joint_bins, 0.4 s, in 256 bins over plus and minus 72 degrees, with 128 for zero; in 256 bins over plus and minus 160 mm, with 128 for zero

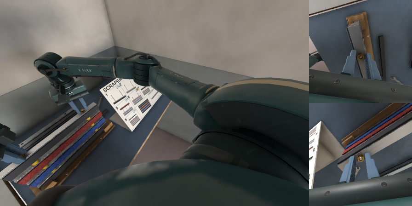R joints 83 8 -80 61 -101 94 -127, 559 -29 229, 1 0 -100, 2 100 0, 22. L joints 79 42 -78 97 -97 94 137, 482 189 223, 0 -2 -100, 99 -12 0, 22. Torso joints 436. Base. Camera 90 -54 605, 53 -46 -71, -66 -75 0

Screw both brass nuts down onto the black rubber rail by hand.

128 128 128 128 128 128 128 26 128 128 128 128 128 128 128 25 128 128 128 128
